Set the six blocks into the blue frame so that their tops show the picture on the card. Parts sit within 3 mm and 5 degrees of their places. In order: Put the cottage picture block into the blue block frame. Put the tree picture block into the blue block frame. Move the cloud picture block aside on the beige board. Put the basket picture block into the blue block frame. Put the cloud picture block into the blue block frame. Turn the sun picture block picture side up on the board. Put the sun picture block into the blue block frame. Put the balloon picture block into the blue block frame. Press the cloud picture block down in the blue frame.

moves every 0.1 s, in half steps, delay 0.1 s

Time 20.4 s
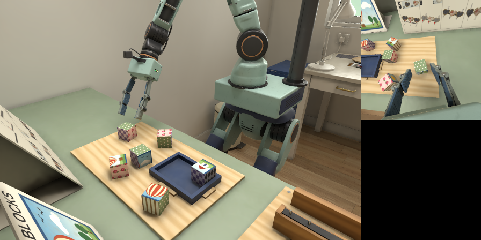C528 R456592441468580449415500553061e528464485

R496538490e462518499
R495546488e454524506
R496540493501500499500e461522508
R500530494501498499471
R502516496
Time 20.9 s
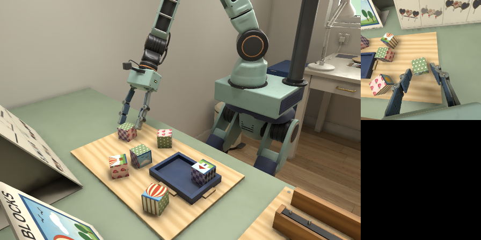C528 R455602439468580449415500553061e518469486

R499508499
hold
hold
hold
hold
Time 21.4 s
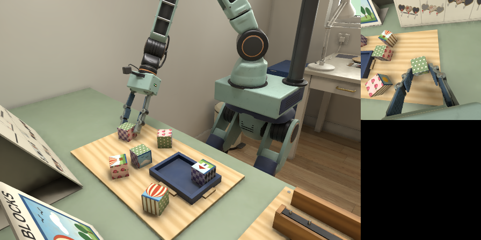C528 R455604438469580449415500552045e516470486

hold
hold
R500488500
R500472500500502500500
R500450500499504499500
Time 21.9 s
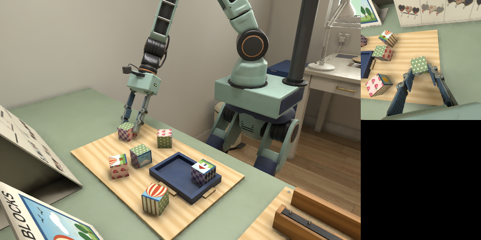C528 R455603438469580449415500552044e517470486

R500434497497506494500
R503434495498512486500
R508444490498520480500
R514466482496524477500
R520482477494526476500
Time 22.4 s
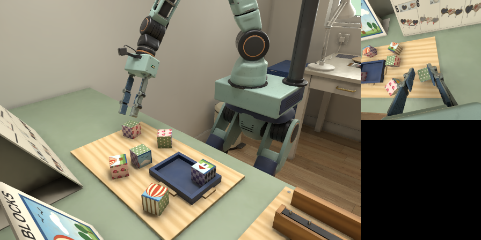C528 R456588437471582451421508561037e531462481

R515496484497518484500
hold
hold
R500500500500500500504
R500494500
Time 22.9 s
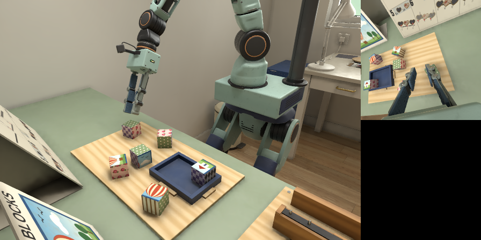C528 R459586434474584452431518570032e534461479

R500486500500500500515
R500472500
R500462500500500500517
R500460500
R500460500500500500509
